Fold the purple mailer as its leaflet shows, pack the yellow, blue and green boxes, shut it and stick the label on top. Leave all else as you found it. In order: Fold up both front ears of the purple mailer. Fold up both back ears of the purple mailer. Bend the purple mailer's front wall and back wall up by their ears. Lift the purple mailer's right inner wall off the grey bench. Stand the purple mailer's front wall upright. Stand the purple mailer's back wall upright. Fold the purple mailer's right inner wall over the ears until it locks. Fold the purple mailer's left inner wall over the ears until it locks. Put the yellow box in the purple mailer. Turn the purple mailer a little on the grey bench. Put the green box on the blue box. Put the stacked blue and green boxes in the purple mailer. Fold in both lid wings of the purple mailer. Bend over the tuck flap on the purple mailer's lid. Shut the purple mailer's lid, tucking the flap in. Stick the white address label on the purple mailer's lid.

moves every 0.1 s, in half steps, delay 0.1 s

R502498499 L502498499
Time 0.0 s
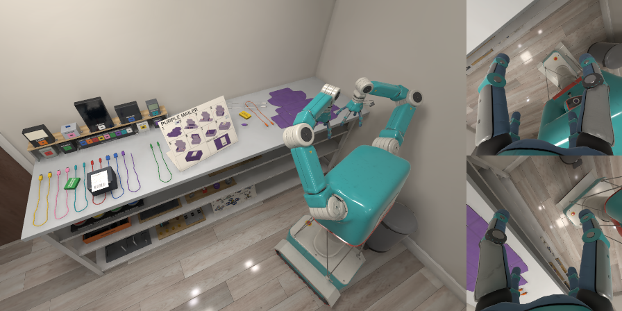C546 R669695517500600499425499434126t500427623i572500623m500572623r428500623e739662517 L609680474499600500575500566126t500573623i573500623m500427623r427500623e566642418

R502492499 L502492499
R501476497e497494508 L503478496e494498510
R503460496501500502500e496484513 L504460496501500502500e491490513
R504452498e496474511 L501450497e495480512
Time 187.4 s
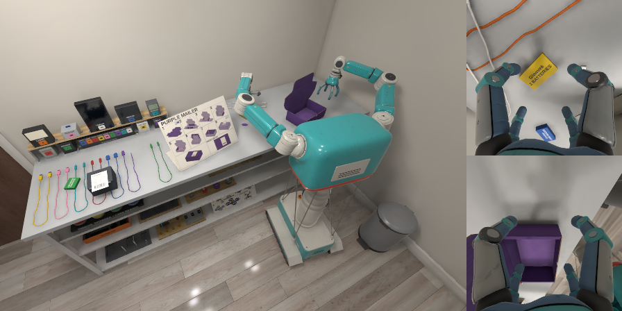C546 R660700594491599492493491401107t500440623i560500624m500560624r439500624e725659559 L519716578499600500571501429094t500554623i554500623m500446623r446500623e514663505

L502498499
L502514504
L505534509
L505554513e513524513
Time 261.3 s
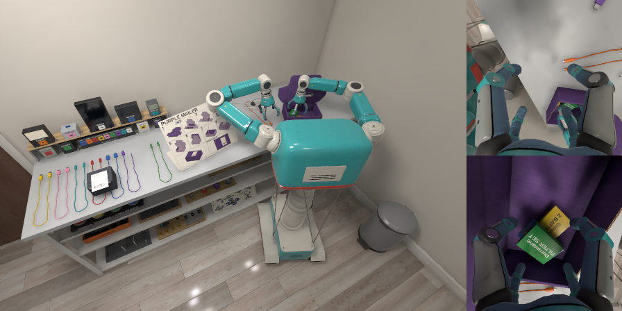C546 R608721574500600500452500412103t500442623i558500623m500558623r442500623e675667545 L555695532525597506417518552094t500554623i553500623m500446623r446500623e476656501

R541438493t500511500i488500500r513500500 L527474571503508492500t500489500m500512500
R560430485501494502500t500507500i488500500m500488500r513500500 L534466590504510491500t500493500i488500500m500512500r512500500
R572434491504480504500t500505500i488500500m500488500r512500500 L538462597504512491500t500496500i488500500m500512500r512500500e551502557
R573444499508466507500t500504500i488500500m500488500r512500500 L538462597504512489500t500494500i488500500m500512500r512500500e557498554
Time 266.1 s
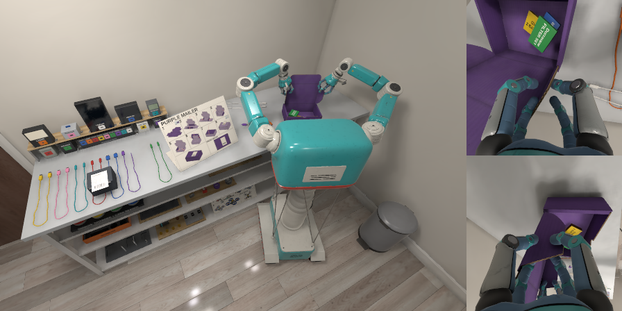C546 R647691589464591519430487430030t500478623i521500623m500521623r478500623e718660531 L589690587534591523446539425030t500521623i522500623m500477623r479500623e514653529

hold
R499498498t500503500i497500500m500497500r503500500 Lt500497500i497500500m500503500r504500500
R497498495t500505500i496500500m500496500r505500500 L503498496t500496500i495500500m500505500r505500500
R494500492500504500500m500496500r505500500 L505500493r506500500
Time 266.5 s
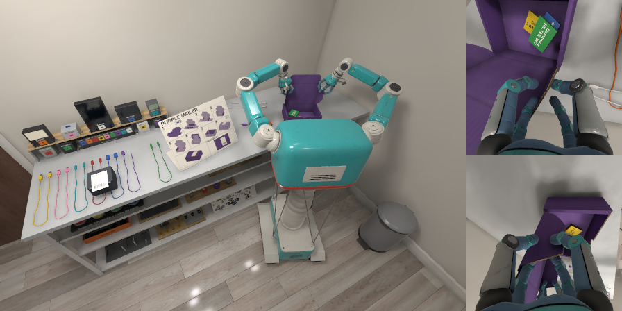C546 R647691589464591519430487430029t500479623i521500623m500521623r479500623e718660531 L588690587534591523446539425030t500521623i521500623m500477623r479500623e514653529

R492502488500506500500t500505500i495500500m500495500r506500500 L508502489t500495500i495500500m500505500r506500500
R491502487499506498500t500505500i495500500m500495500r506500500 L510502488498500501500t500495500i495500500m500505500r506500500
R491502487497506499500t500505500i495500500r506500500 L511500490t500495500i495500500m500505500r506500500
R490500489t500505500i494500500m500495500r506500500 L512500492t500494500i495500500m500505500r506500500
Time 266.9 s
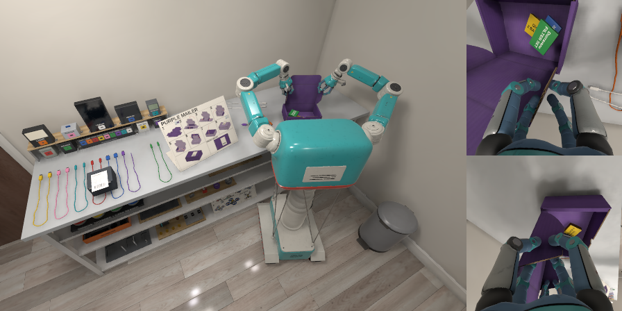C546 R646691587465592520427487432018t500485623i518500623m500516623r484500624e718659531 L590690585534591522446538425022t500518624i516500623m500482623r485500624e515653529

R490498489500502500500t500505500i497500500m500495500r506500499 L512498492500498500500t500494500i494500500m500506500r506500500
R491498491t500505500i500500499m500495500r507500499 L510498493t500499500i494500500m500506500r506500500
R493498495t500500499i501500499m500495500r507500499 L508498494t500500499i494500500m500506500r502500499
R494498496t500500499m500495500r501500499 Li494500500
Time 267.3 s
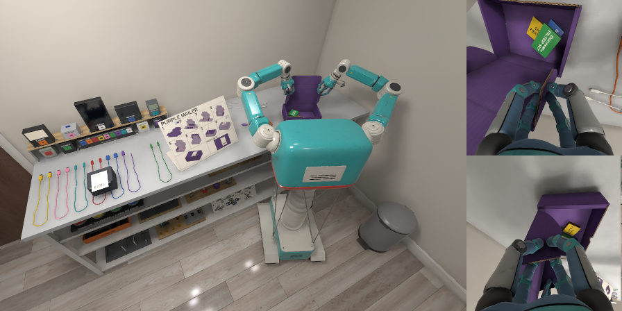C546 R644692585466592520426487434008t500489624i515500624m500511623r490500624e718659531 L592691583534592522446538425012t500514624i510500624m500488624r490500625e516653530

R496498496m500495500r500500499 L504498496t500494498i495500497m500505497r509500496
R498498496503500501500m500494499 L503498496502500499500t500489495i488500492m500512492r517500491
R498500492505500502500t500505497i494500497m500493496r508500496 L503500492504500500500t500485493i482500487m500518488r525500486
R498502487509500500500t500511495i487500494m500487491r516500492 L502502486509500500500t500487492i480500486m500519487r526500483
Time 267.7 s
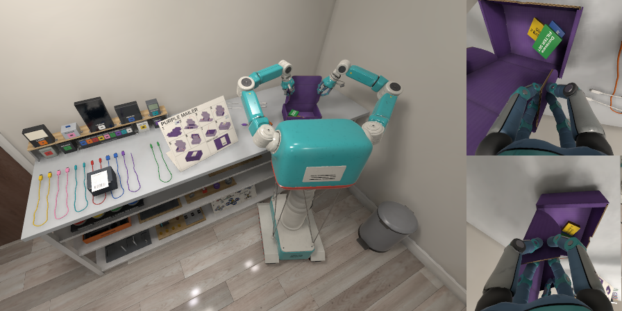C546 R643692585466592521426487434006t500487624i516500623m500507624r491500623e718659531 L592691583533591523447538425007t500511623i508500624m500491623r489500625e516653529

R500504482512500501500t500515491i481500489m500481486r522500486 L503504480512500501500t500487493r525500484
R500506478514500502500t500514492i483500490r521500487 L503506479513502500500t500488493
R499510476516500501500i484500491 L503510476515502499500i481500487m500518488
R498512474516498501500m500482487 L503512474517500498500e478490487
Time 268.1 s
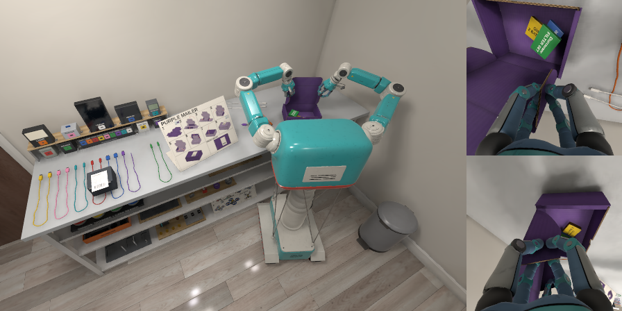C546 R643693582466590528425492434004t500489623i513500622m500506623r493500623e722659528 L593692580532590530446544428005t500510622i507500623m500491623r490500625e513652528

R498514474517498503500 L503514474517500498500
R498516474517498503500 L503516474517502498500
R498520474517498503500 L503518474518502500500
R498522474519500502500 L503520476518500500500
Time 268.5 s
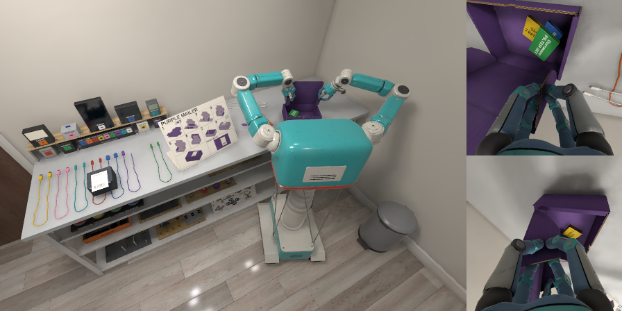C546 R643696577466585540426501433004t500490622i512500622m500507623r493500623e727660524 L593695575532585542446553435005t500509622i508500623m500491623r490500624e508650525

R497524477519500502500 L503522476517502498500
R498524479516498501500 L503522479517502498500t500489494i481499487m500517489r524499484
R499526480516498501500 L503524480518502500500i481499487r525499484
R499526480517498503500i486501493r521501486 L503524483518502500500i481498487r525498484
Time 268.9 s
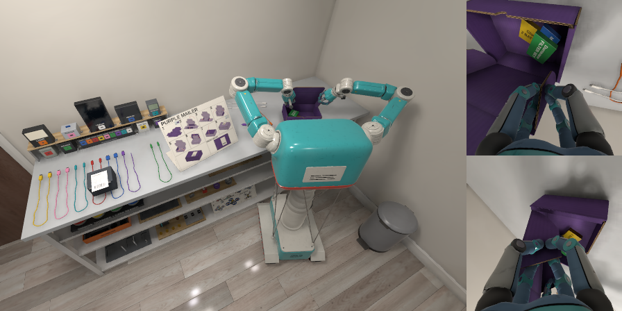C546 R643700572466578552425511434004t500490622i512500621m500507623r493500623e731661521 L593700571532578554446562443004t500509622i508500623m500491623r490500624e506650524

R498526483514498502500e508510494 L503524483515502499500i481498487r525498484
R499524485514498502500i487501493m499481487r521501485 L504522485514502497500i481498487r525498484e500512504
R499518489510498502500 L504514489510502497500i481498487r525498484
R499512494504498503500t500512494i488501493m499481487r521501485 L503508492504502500500t500490494i481498487r525498484
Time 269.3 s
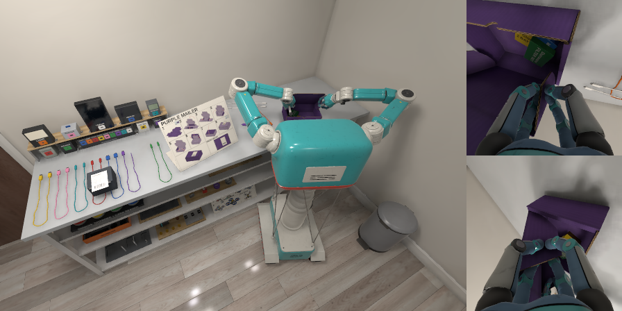C546 R644705569465570562426520436004t500490622i511500621m500507623r493500623e733663519 L593704567531570564446569451004t500509622i508500623m500491622r490500624e506652525

R498508496i488501493m499481487r521501485 L502504495502502499500i481498487r525498484
R499506498498500501500i488502493m499481487r521501485 L503502496i481497487m500516490r525497484
Ri488502493m498481487r522502485 Li481497487r525497484
Ri488502493m498481487r522502485 Li481497487r525497484
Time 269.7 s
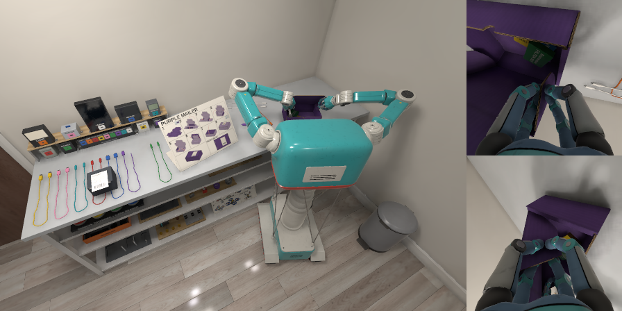C546 R644706568465568565425522437004t500490622i511500621m500507623r493500623e733664519 L593706567531568566446570454004t500509622i508500623m500491623r490500624e506653525

Ri488502493m498481487r522502485 Lt500492496i484498490m500513493r521498488
Ri488502493m498481487r522502484 Lt500497498i494499496m500505497r508499496
Ri488502493m498481487r522502484 Lt500501500i501500500m500499500r499500500
R497504499i488502493m498481487r522502484 Lt500502500i502500500m500498500r498500500
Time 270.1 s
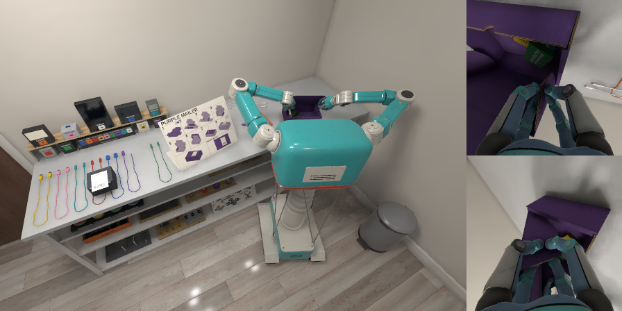C546 R644706568465568565425522437004t500490622i511500621m500507623r493500623e733665519 L593706567531568566446570454004t500509622i508500624m500491623r490500624e506653525

Ri488502493m498481487r522502484 Lt500503500i503500500m500497500r497500500
Ri488503493m497481487r522502484 Lt500504500i504500500m500496500r496500500
Ri488503493m497481487r522502484 Lt500513500i514500499m500488500r487500499
Rt499511494i489503494m497481487r522503484 Lt500524499i520500499m500481500r477500497
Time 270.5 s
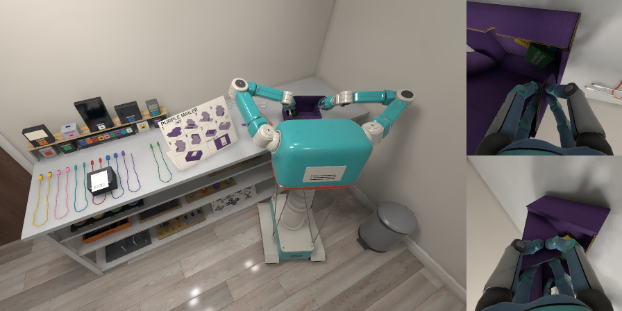C546 R644706568465568565425522437004t500490622i511500621m500507623r493500623e733665519 L593706566532568566446570454010t500512622i511500624m500488623r487500624e506653525

Rt499511494i489503494m497481487r523503484 Lt500534498i526500499m500474500r472500497
Rt499511494i489503494m497481487r523503484 Lt500540495i528500500m500464499r472500499
Rt499511494i489503494m497481487r523503483 Lt500531498i529500500m500456496r473500500
Rt499511494i489503494m497481487r523503483 Lt500522501i530500500m500451491r473500501
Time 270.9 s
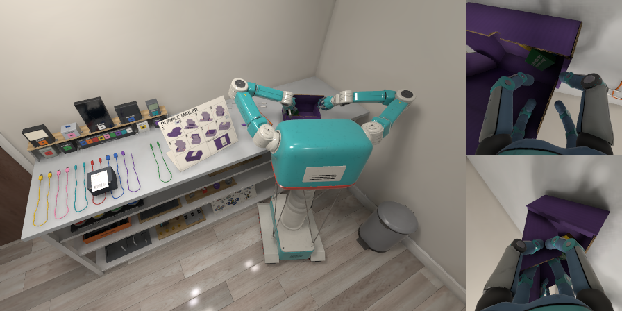C546 R643706568465568564425521437004t500490622i511500621m500507623r493500623e733664520 L593706566532568565446570454065t500545621i534500623m500466623r462500622e506653525

Rt499511494i489503494m497481487r523503483 Lt500516504i530500500m500450486r473500501
Rt499511494i489503494m497481487r523503483 Lt500511503m500459484r480500500
Rt499511494i489503494m497480487r524503483 Lt500506501m500474486
Rt499511494i490503495m497480487r524503483 Lm500489492
